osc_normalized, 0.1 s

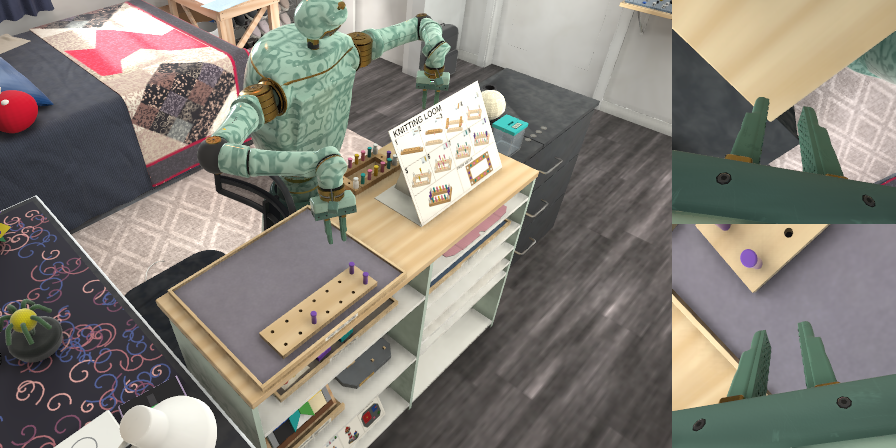R 526 -397 89, 21 -13 -97, -56 -83 -1, 26. L 358 331 101, -1 0 -100, -86 -50 0, 28. Base. Camera 1181 -1167 1050, -48 56 -67, 77 64 -2

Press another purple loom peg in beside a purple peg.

[0.067, -0.136, -0.002, -0.009, 0.012, -0.012, 0.53, 0.000, 0.000, 0.000, 0.000, 0.000, 0.000, 0.50, 0.000, 0.000, 0.000]
